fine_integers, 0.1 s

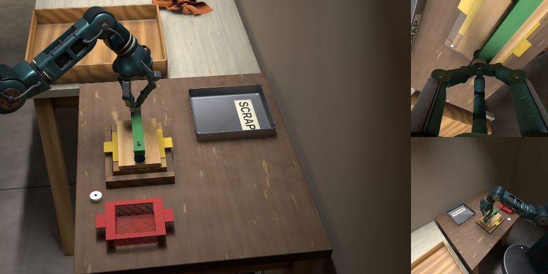R 469 -270 136, 0 1 -100, -60 80 1, 10, tips 0 -13 152, 11 7 152, -12 7 152. Base. Camera -622 -904 1061, 71 28 -64, 39 -92 2
46901,-27016,13596,-9878,29818,108,974,0,-1267,15219,1143,660,15227,-1181,682,15235,0,0,0

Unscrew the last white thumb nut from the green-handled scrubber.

46971,-27095,14188,-11554,29214,109,1170,0,-1467,15319,1193,700,15251,-1219,704,15309,1,0,-1
